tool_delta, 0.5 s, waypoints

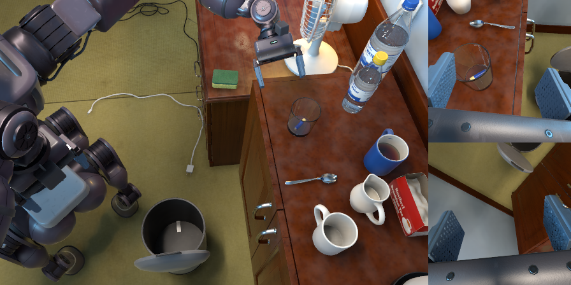R -276 552 229, 0 100 0, 64 0 77, 94. L 173 693 571, 23 44 -87, -96 23 -14, 94. Camera 1656, 0 88 48, 100 0 0

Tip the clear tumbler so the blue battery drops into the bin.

R501500500 L467452530515505465500
